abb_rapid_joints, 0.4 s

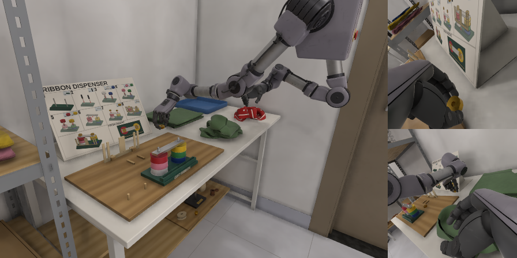R joints -26 -4 138 57 -84 8, 272 -42 175, -30 81 -50, 94 34 0, 29, tips 15 25 125, 22 69 126, 5 69 125, -13 70 122, -33 70 109. L joints 35 -10 46 -46 -80 91, 605 265 49, 0 0 -100, -21 -98 0, 22, tips 15 -27 124, 22 -65 125, 5 -64 125, -11 -40 62, -27 -38 56. Torso joints 522. Base. Camera -121 1050 437, 53 -77 -35, -82 -57 3
T_ROB_R: MoveAbsJ [-26.0,-4.4,138.1,57.5,-83.8,8.0], vmax, fine, tool0;
T_ROB_R: g_MoveTo 29.4;
T_ROB_R: Set_thumb [14.9,24.8,124.7];
T_ROB_R: Set_index [22.4,69.1,125.5];
T_ROB_R: Set_middle [5.0,69.2,125.1];
T_ROB_R: Set_ring [-12.8,70.0,121.8];
T_ROB_R: Set_little [-32.9,70.2,109.3];
T_ROB_L: MoveAbsJ [34.6,-10.4,46.2,-46.2,-79.9,91.4], vmax, fine, tool0;
T_ROB_L: g_MoveTo 22.0;
T_ROB_L: Set_thumb [14.5,-27.3,124.0];
T_ROB_L: Set_index [22.1,-64.8,124.8];
T_ROB_L: Set_middle [5.0,-63.8,125.0];
T_ROB_L: Set_ring [-11.4,-40.3,61.9];
T_ROB_L: Set_little [-27.2,-37.8,55.9];
Set_torso [521.8];
Set_base [0.0,0.0,0.0];

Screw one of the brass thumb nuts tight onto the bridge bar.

T_ROB_R: Set_thumb [14.8,24.7,125.1];
T_ROB_R: Set_index [22.2,69.3,125.5];
T_ROB_R: Set_middle [5.0,68.4,124.8];
T_ROB_R: Set_ring [-13.2,70.1,121.8];
T_ROB_R: Set_little [-33.1,70.7,109.2];
T_ROB_L: MoveAbsJ [21.2,-10.9,75.9,-43.8,-80.7,64.7], vmax, fine, tool0;
T_ROB_L: g_MoveTo 6.8;
T_ROB_L: Set_thumb [16.4,-44.4,119.1];
T_ROB_L: Set_index [21.1,-56.8,122.8];
T_ROB_L: Set_middle [5.0,-54.9,121.5];
T_ROB_L: Set_ring [-11.5,-41.3,57.3];
T_ROB_L: Set_little [-27.2,-38.8,53.0];
